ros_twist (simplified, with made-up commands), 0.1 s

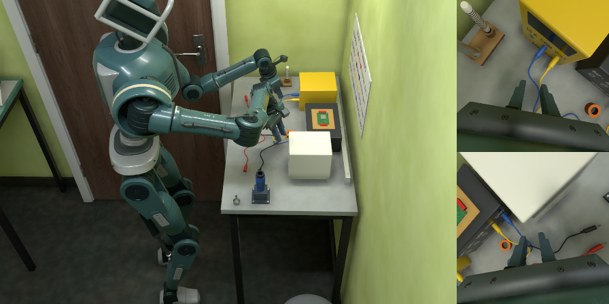R 503 -18 93, 30 -14 -95, -66 -75 -10, 24. L 552 261 75, 33 11 -94, 24 -97 -3, 29. Base. Camera 204 -1385 1376, 5 72 -70, 99 -13 -6

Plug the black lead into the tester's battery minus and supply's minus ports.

right_twist: {linear: {x: -0.089, y: -0.077, z: -0.008}, angular: {x: -0.06, y: 0.04, z: -0.71}}
right_gripper: {position: 0.028}
left_twist: {linear: {x: -0.091, y: 0.025, z: 0.000}, angular: {x: -0.04, y: 0.00, z: 0.49}}
left_gripper: {position: 0.030}
cmd_vel: {linear: {x: 0.000, y: 0.000}, angular: {z: 0.00}}
